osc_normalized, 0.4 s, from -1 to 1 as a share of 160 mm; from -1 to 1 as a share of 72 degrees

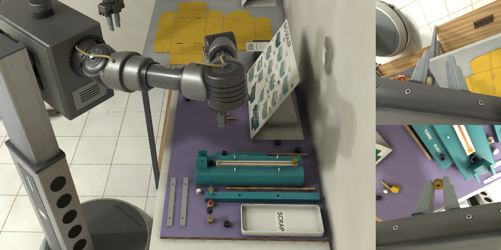R 341 -457 989, 1 0 -100, -93 -35 -1, 16. L 509 339 986, 0 0 -100, 99 11 0, 28. Base. Camera -509 -1239 1973, 51 57 -65, 71 -70 -6

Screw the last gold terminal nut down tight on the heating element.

[-0.024, -0.026, 0.012, 0.003, 0.001, 0.016, 1.00, 0.000, 0.000, 0.000, 0.000, 0.000, 0.000, 0.48, 0.000, 0.000, 0.000]
